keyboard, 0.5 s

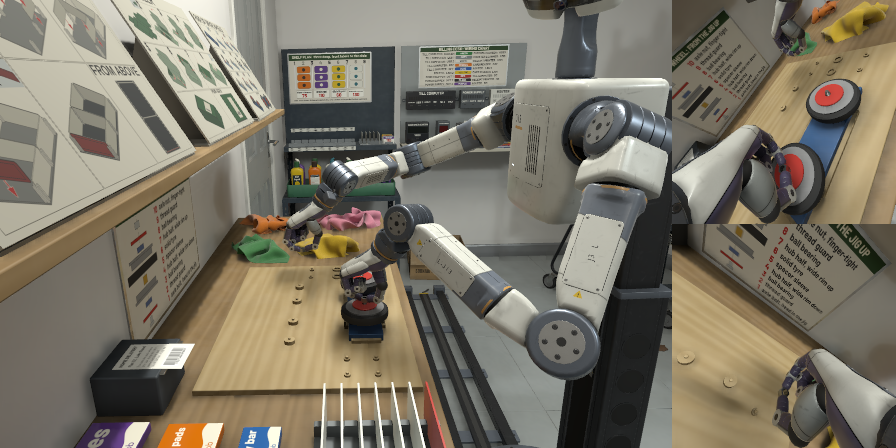R -99 440 1181, 1 100 0, -100 1 8, 2, tips 17 34 106, 18 58 108, 7 45 63, -10 43 56, -22 42 51. L 46 452 901, 0 100 0, 85 0 -52, 3, tips 18 -34 106, 18 -58 108, 6 -45 63, -10 -43 56, -22 -42 51. Base. Camera 522, -1 29 96, 100 2 0

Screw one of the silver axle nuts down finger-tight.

R> d27 r7 s24 q20 x2 L> x3
